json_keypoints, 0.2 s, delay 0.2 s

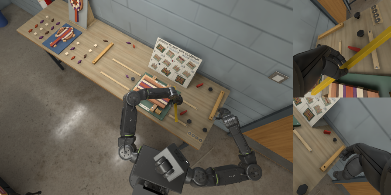R 523 -292 230, -1 0 -100, 100 -1 -1, 41, tips 13 13 105, 20 66 105, 5 66 106, -8 33 56, -18 33 50. L 547 17 127, -2 21 -98, -35 91 20, 11, tips 13 -28 104, 20 -52 105, 5 -52 104, -9 -35 47, -18 -36 43. Base. Camera 23 65 1355, 37 14 -92, 34 -94 0
{"right": {"points": [523.4, -291.9, 350.2, 492.4, -291.4, 230.4, 553.0, -291.7, 230.1], "thumb": [12.6, 12.8, 104.6], "index": [19.8, 65.7, 104.9], "middle": [5.2, 66.2, 105.6], "ring": [-8.4, 33.3, 55.8], "little": [-17.8, 32.9, 49.8]}, "left": {"points": [549.8, -8.6, 244.3, 542.0, 31.0, 130.2, 552.8, 2.5, 123.9], "thumb": [12.7, -28.2, 103.6], "index": [19.7, -51.7, 104.5], "middle": [5.1, -52.1, 104.1], "ring": [-8.6, -35.1, 47.3], "little": [-18.1, -35.6, 42.8]}, "base": [0.0, 0.0, 0.000]}

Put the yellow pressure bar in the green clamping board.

{"right": {"points": [523.5, -291.4, 350.3, 492.5, -291.0, 230.5, 553.1, -291.4, 230.2], "thumb": [12.7, 12.7, 104.8], "ring": [-8.5, 33.3, 55.7], "little": [-17.6, 32.9, 49.8]}, "left": {"points": [532.2, 22.2, 246.7, 537.3, 38.9, 127.6, 549.1, 22.8, 127.5], "thumb": [15.7, -46.2, 96.6], "index": [18.3, -42.6, 101.5], "middle": [5.1, -45.1, 102.1], "ring": [-8.8, -35.2, 47.1], "little": [-17.8, -35.6, 42.9]}, "base": [0.0, -0.1, 0.000]}
